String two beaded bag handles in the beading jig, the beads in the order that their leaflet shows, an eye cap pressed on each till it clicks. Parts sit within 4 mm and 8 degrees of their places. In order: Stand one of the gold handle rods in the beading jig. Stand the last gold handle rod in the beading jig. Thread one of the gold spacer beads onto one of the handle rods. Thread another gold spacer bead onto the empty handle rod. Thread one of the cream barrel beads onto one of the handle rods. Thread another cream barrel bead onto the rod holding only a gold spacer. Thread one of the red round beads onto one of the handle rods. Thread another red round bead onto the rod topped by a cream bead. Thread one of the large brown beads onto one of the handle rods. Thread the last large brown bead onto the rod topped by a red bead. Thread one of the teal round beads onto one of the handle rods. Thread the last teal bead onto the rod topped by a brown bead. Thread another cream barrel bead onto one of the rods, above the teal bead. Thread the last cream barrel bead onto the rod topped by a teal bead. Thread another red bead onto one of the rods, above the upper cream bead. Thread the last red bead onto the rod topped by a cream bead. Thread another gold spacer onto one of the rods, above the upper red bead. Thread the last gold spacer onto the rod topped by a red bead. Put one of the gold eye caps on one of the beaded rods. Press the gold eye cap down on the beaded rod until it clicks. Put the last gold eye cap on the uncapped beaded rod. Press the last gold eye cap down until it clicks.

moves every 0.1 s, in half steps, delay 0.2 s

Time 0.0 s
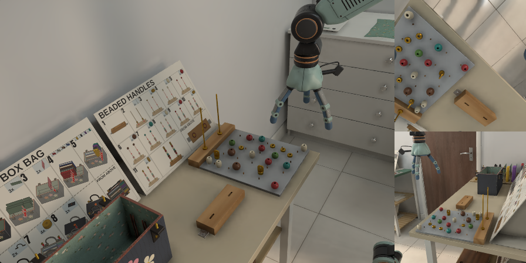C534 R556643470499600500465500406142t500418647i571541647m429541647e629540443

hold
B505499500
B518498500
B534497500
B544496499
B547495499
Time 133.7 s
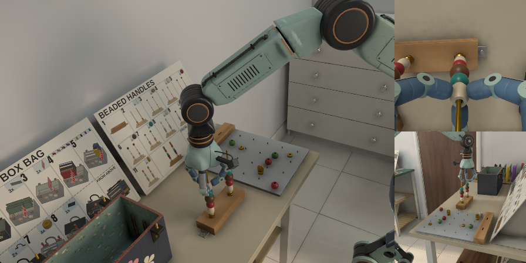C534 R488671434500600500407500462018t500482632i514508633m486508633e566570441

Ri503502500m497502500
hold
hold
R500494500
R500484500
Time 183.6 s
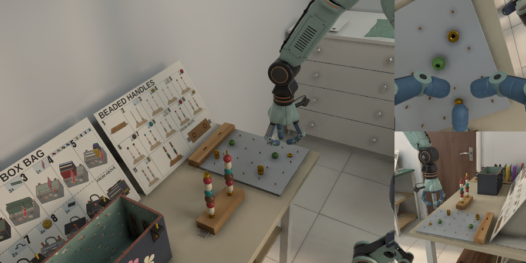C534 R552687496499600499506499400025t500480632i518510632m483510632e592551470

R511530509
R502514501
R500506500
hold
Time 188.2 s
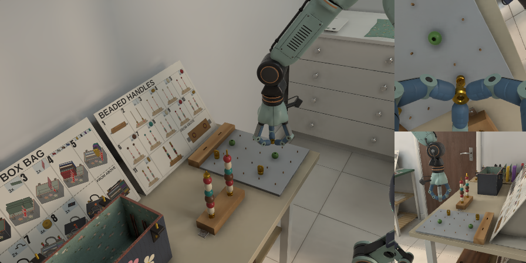C534 R534675482500600501487501401014t500485632i513508632m487507632e591549460

R431454444500516500500
R431454444498518501500
R431454444498518501500
R431454446498516501500
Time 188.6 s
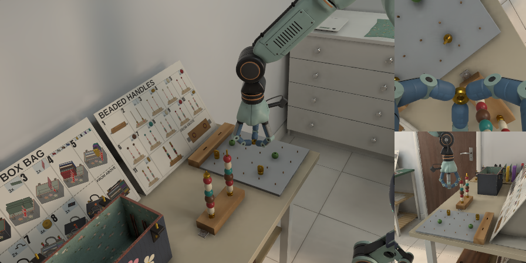C534 R519664469500600501473501404014t500485632i513508632m487507632e588550455

R436458449498514501500
R446464455500512500500
R462474469
R476484482
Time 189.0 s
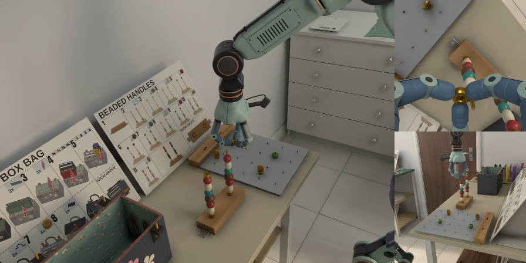C534 R505655457500600500462501407014t500485632i513508632m487507632e583553451

R490494492
hold
hold
R500500500
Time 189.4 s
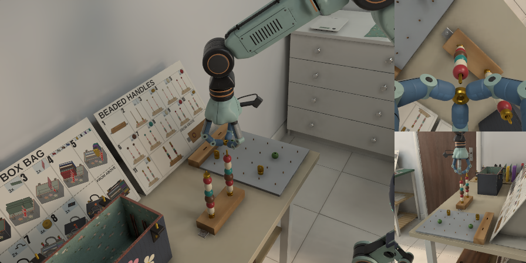C534 R502653455500600500462500408014t500485632i513508632m487507632e581554450

R500502500
R500512500
R500524500
R500530500
R500530500
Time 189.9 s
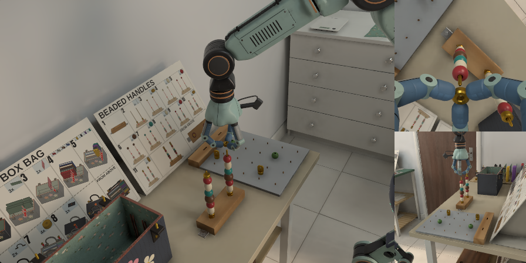C534 R502656455500600500462500408014t500485632i513508632m487507632e581554450

R500528500
R500524500
R500514500
hold
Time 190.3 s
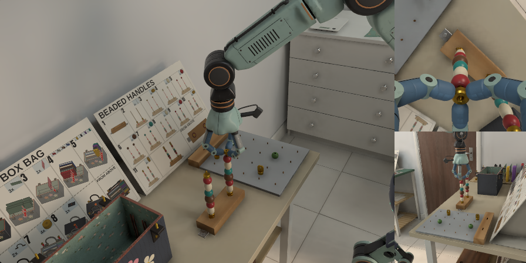C534 R502662455500600500462500408014t500485632i513508632m487507632e578556450

hold
R500500500t500502499i498498499m503498499
Rt500501500i499499500m501499500
Rt500499500i501501500m499501500
Rt500497500i503502500m497502500
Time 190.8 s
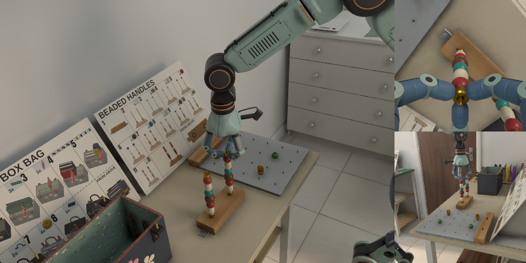C534 R502662455500600500462500408015t500485632i514507632m487507633e578557450

Rt500495499i504502499m496502499
Rt500496500
Rt500497500i502501500m498501500
hold
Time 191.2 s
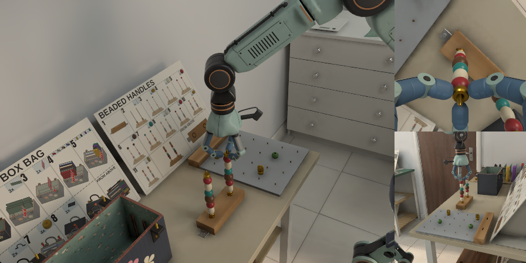C534 R502662455500600500462500408022t500481632i517509632m484509632e578557450

R500498500
R500488500
R501474502500502500500
R500462506500510500500
R497454513500520500500
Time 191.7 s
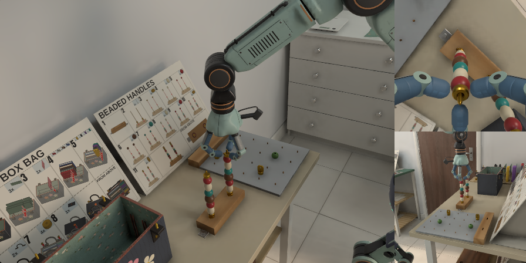C534 R502661455500600500462500408025t500479632i518510632m483510632e579556450

R497464526500528500500
R495482536500534500500
R493498543500536500500
R494508545500536500500
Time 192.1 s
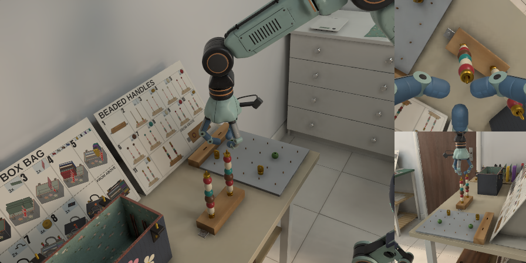C534 R502652459500600500447500415025t500479632i518510632m483510632e581554452

R496514545500536500500
R495518543500536500500
R495522541500536500500
R495526541502536499500
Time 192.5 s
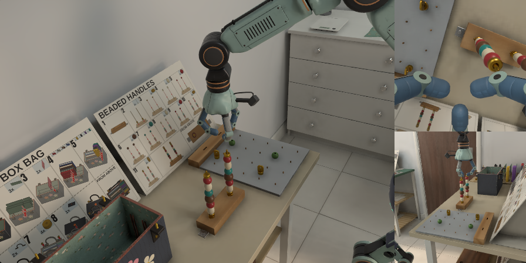C534 R500654469500600500425500434025t500479632i518510632m483510632e579557456

R494526539502536499500
R494528537500536500500
R495530535501536502500
R495532535501536502500
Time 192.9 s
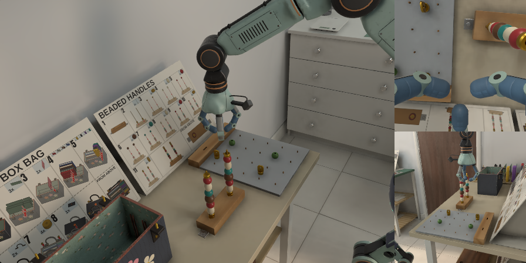C534 R499660478501600500410500457025t500479632i518510632m483510632e575561460

R495532535500536500500
R495534535502536499500
R497534534502536499500
R497532534500536500500
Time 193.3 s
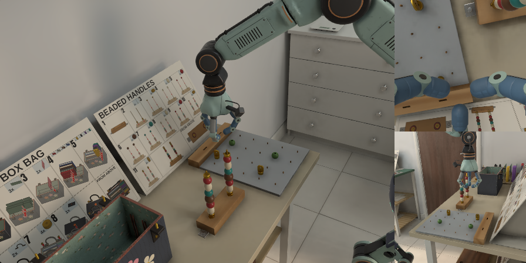C534 R498667485500600500401500484025t500479632i518510632m483510632e572566464

R495532535501536502500
R495534535501536502500
R494534533500536500500
R495532535500536500500
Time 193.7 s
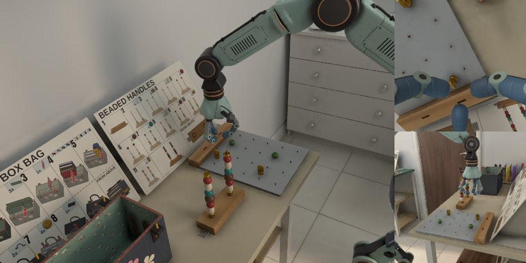C534 R497675493500600500401500512025t500479632i518510632m483510632e569571468

R495532535502536499500
R496534532502536499500
R495538528501536502500
R496540524501532502500
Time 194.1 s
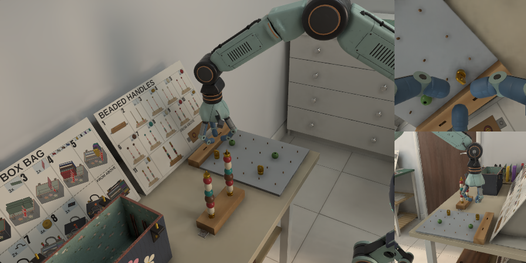C534 R495683501501600500409501542025t500479632i518510632m483510632e566578472

R498536515500518500500
R500530506
R501516502
R501504502
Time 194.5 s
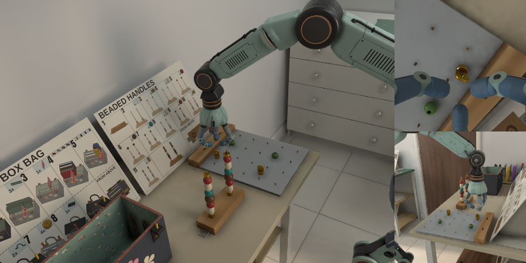C534 R495691505500600499417501555025t500479632i518510632m483510632e564584475

hold
R500500500
R500500500
R501510498
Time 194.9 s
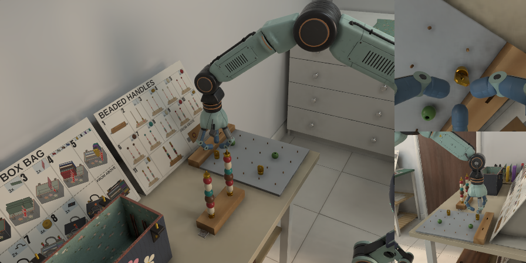C534 R495691505500600500416500555025t500479632i518510632m483510632e564584475

R503524495
R501542498
R500550500
R500542500
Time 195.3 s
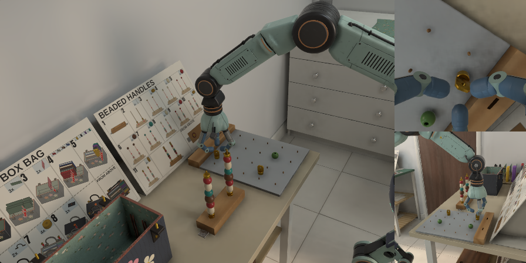C534 R495698504500600500416500555025t500479632i518510632m483510632e562586476

R500528500
R500512500
hold
hold
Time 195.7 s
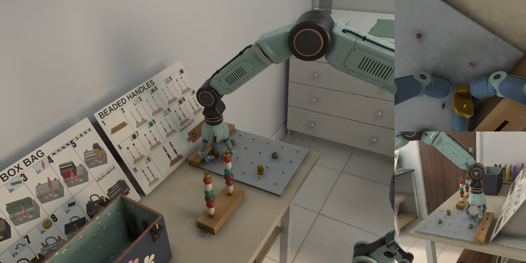C534 R495703504500600500416500555025t500479632i518510632m483510632e561590476

Rt500505501i496498501m504498501
hold
Rt500505500i496498500m504498500
Rt500505500
Ri500500499m501500499
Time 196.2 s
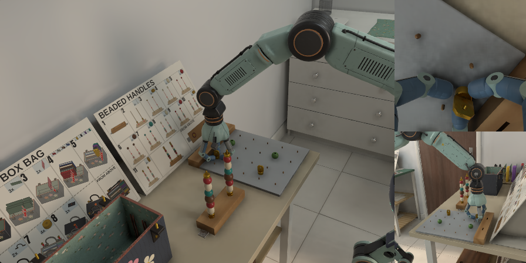C534 R495703504500600500416500555017t500484633i515508633m485508633e561590476

Rt500502500
Rt500500498i496498497m504498497
Rt500502497i492496496m507496496
hold
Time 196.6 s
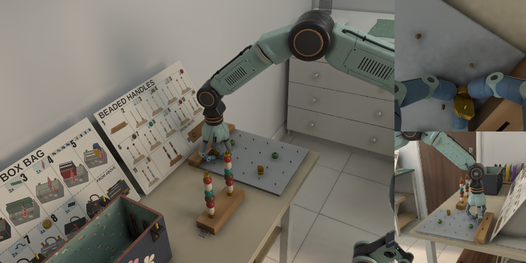C534 R495703504500600500416500555015t500486632i515508632m486508633e561590476

Ri494497497
R500498500
R500488500
R500472500
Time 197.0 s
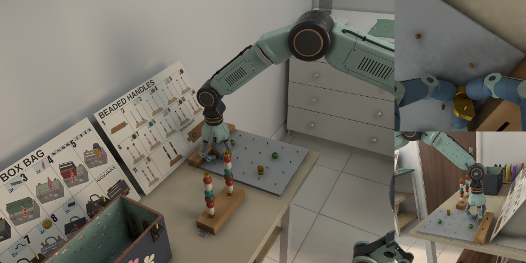C534 R495703504500600500416500555014t500486632i514507632m486507632e561590476

R499452498500494500500i494498497
R500436492500484500500
R498436478500474500500
R496444464500468500500
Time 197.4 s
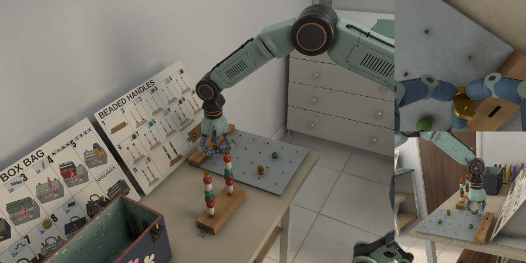C534 R495693504500600500413500550014t500486632i514507632m486507632e563584475

R493452450500464500500
R492458442499464498500
R494460439499464498500
R494464441500464500500
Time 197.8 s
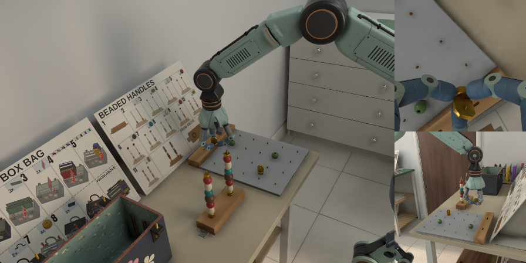C534 R494682493500600500403500525014t500486631i514507632m486507632e566576468

R492462440500462500500
R492464442499464498500
R494464441498464499500
R494462439498464501500
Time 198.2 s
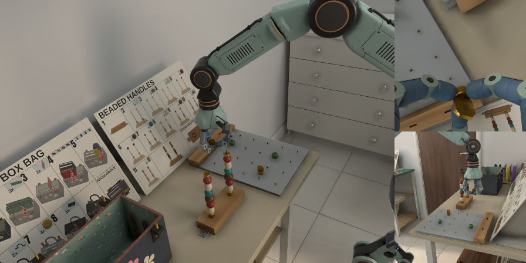C534 R493674480500600501400500497014t500486631i514507632m486507632e568570462

R494462439500464500500
R492462440500464500500
R492464442498464501500
R492462442498464501500
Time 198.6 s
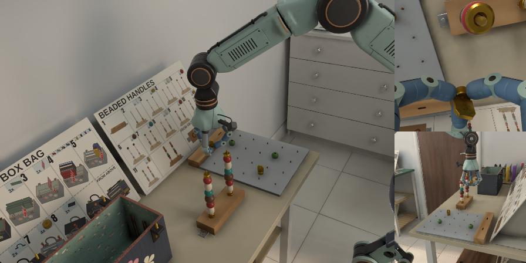C534 R491664465500600500406500466014t500486631i514507632m486507632e570566455

R494464439499464498500
R493466438499464498500
R491470438500464500500
R491474436500466500500
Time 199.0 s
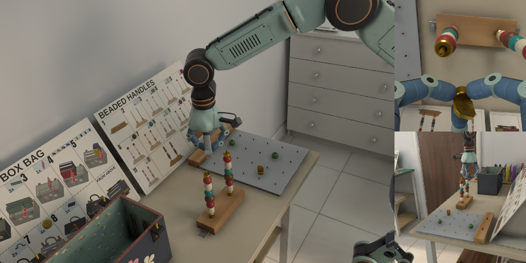C534 R490657451500600500419500442014t500486631i514507632m486507632e571563449

R492480434500468500500
R493488436498472501500
R494494448498482501500
R497500466
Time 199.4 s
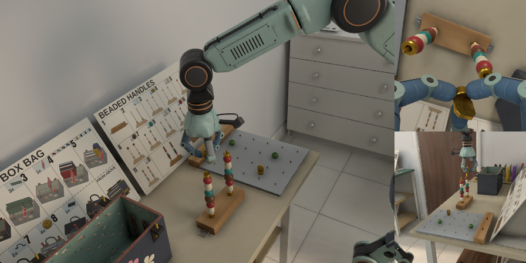C534 R488653439500600500433500426014t500486631i514507632m486507632e571563443

R497502482
R499500496
hold
hold
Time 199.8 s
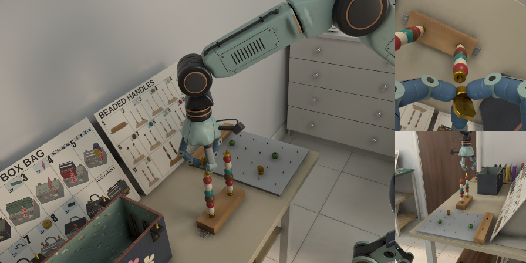C534 R488653434500600500435500424014t500486631i514507632m486507632e571563441

hold
R501514502
R503526503500502500500
R501526502
R500518500
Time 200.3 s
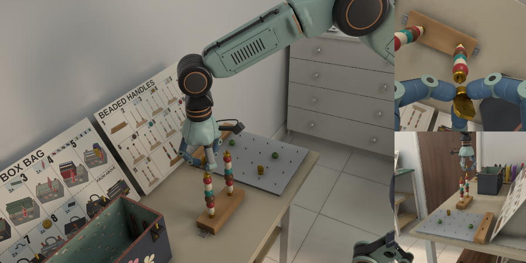C534 R488656434500600500435500424014t500486631i514507632m486507632e570564441

R500516500
R500514500
R500510500t500502499i494497496m506499497
hold
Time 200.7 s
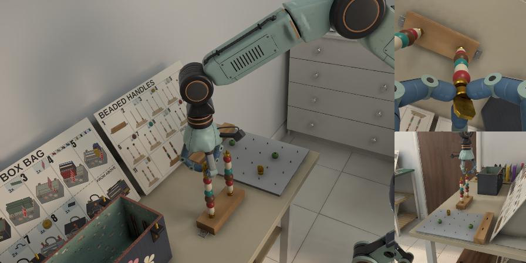C534 R488659434500600500434500425014t500486631i514507632m486507632e569565441

hold
hold
Ri494498497
Rt500501500i497499499m502499499
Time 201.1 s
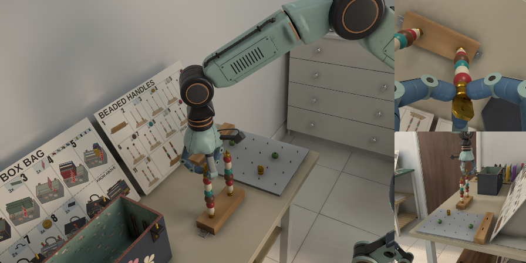C534 R488660434500600500434500425014t500486632i514507632m487507632e569565441

Rt500499500i501500500m499500500
Rt500497500i502501500m498501500
Rt500495500i504502500m496502500
Ri503502500m497502500
Rt500497500
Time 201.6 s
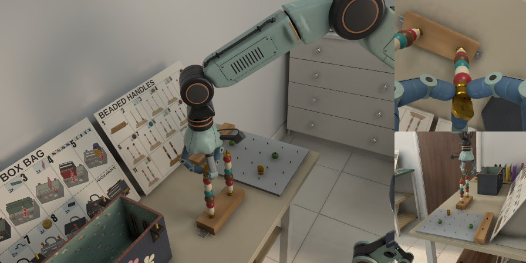C534 R488660434500600500434500425018t500484632i516508632m485508632e569565441

Rt500498500m499501500
Ri500501500m499501500
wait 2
R500510500t500497500i502502500m498501500
R500522500t500490501i508505500m492505500
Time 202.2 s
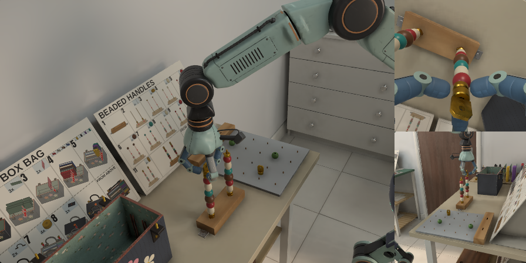C534 R488660434500600500434500425025t500480632i518510632m482510632e569565441

R498542499
R498556499
R499554498t500498500
R500540500
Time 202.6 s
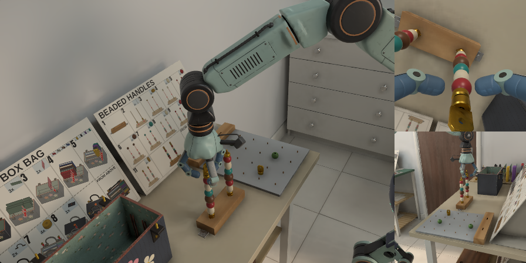C534 R488667434500600500434500425041t500471633i524514632m476514632e567568441

R500528500
R500516500
R500514500
R500518500
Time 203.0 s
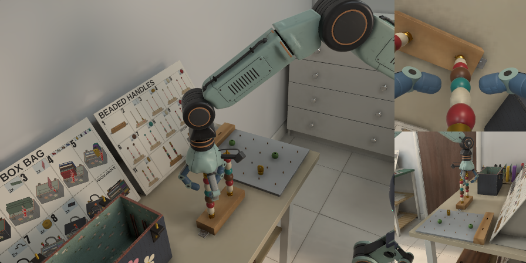C534 R488674434500600500434500425044t500470633i526515632m474515632e565570441

hold
hold
R500502500t500503500i497498500m504498500
R502486499499502498500
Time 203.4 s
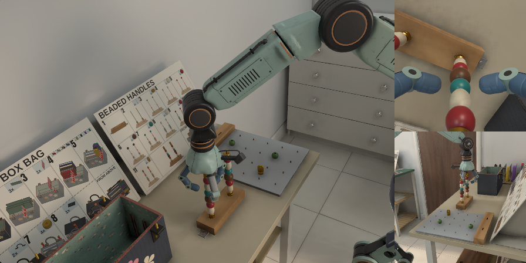C534 R488675434499600500434499425044t500470633i526515632m474515632e565571441

R500458500499506498500t500502500i499500500m501500500
R500432500500512500500t500503499i497499499m502499499
R502424499500522500500t500500499i500501500m500499500
R501424502500532500500t500502499i497498499m503498499
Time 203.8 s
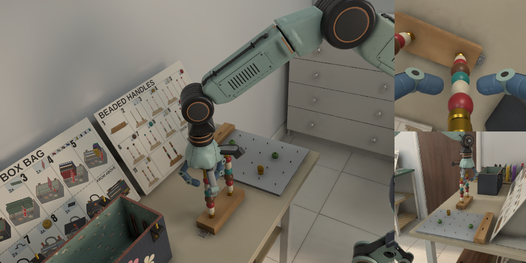C534 R488664434500600500429500429037t500474632i523513632m477514632e567567441

R503426503502536499500i497498499m504498499
R508432508502536499500t500502500
R521450525500536500500t500500501i501500501m499501501
R537468544500538500500
